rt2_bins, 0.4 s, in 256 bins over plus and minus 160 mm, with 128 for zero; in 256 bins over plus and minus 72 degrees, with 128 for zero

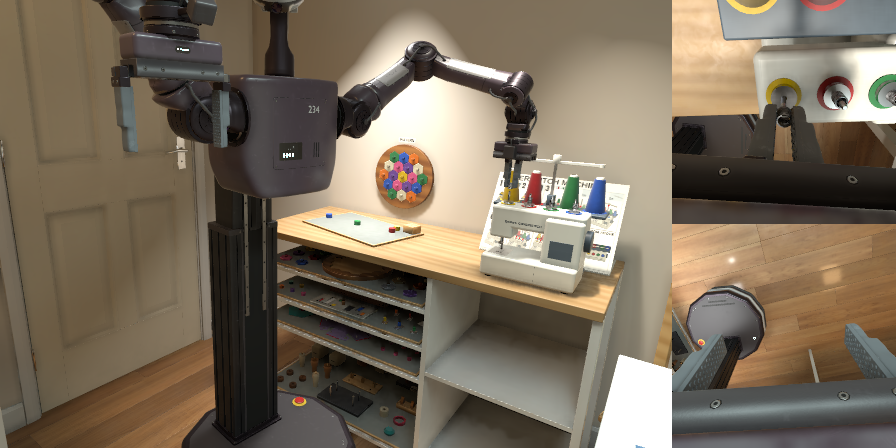R 399 -433 1200, 0 0 -100, 0 -100 0, 110. L 373 617 1036, 0 1 -100, 100 3 0, 13. Base. Camera 959 -711 1251, -68 69 -25, 71 71 3

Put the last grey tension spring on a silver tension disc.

0 128 128 128 128 128 128 0 128 128 121 128 128 128 231 128 128 128
